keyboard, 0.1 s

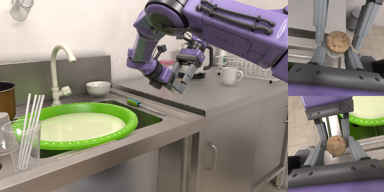R 128 187 949, -50 77 -40, -62 0 78, 62. L 119 218 941, 64 57 51, 62 0 -78, 46. Camera 725, 0 26 97, 100 0 0

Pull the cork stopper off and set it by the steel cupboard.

R> x30 L> x14
